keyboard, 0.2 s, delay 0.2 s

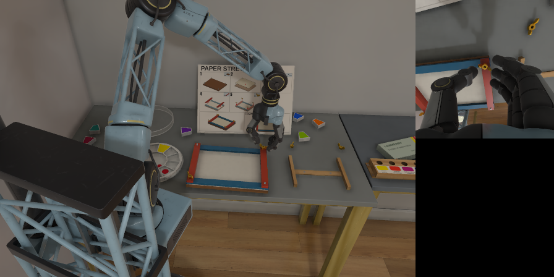R 221 778 969, 0 100 1, 96 1 -28, 29, tips 0 -27 176, 30 24 178, 0 25 178, -30 24 178. Base. Camera 864, 0 62 78, 100 0 0

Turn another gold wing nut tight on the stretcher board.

> d1 f5 w1 q17 x13 thumb 0 1 1 index 0 -2 0 middle 0 -1 0 ring 0 -3 0
